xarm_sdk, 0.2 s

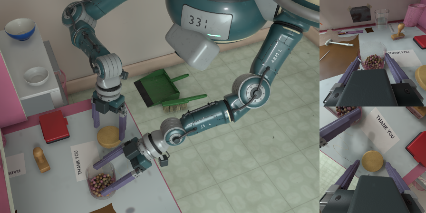R 291 -213 47, 13 -3 -99, -16 -99 1, 80. L 448 -155 51, 57 -65 -50, -75 -66 0, 73. Camera 863 155 869, -64 -23 -73, -36 93 2
right.set_servo_cartesian([291.2, -213.3, 47.3, 179.7, -7.4, -8.9])
right.set_gripper_position(850)
left.set_servo_cartesian([448.4, -154.7, 50.7, 180.0, -60.0, -48.6])
left.set_gripper_position(778)

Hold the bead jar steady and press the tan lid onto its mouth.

right.set_servo_cartesian([292.5, -213.9, 33.3, 179.8, -7.6, -8.8])
left.set_servo_cartesian([448.4, -154.8, 50.7, 179.9, -59.9, -48.5])
left.set_gripper_position(674)
